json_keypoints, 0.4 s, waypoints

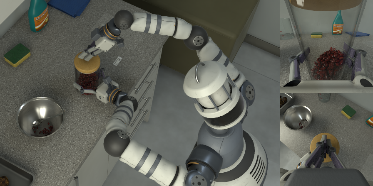R 593 -31 205, 48 35 -80, 59 -81 0, 0. L 599 -34 62, 97 -19 -12, -19 -98 0, 97. Camera -9 906 1588, 21 -53 -82, -88 -47 8
{"right": {"points": [535.7, -72.6, 301.8, 587.4, -22.6, 205.2, 599.2, -38.8, 205.2]}, "left": {"points": [481.7, -11.0, 76.2, 587.5, -91.3, 61.9, 609.9, 23.7, 61.8]}}

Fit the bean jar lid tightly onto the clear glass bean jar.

{"right": {"points": [536.7, -71.7, 294.2, 587.7, -22.1, 197.1, 599.6, -38.2, 197.2]}, "left": {"points": [481.9, -12.0, 75.2, 589.1, -86.2, 60.6, 608.7, 18.0, 60.3]}}
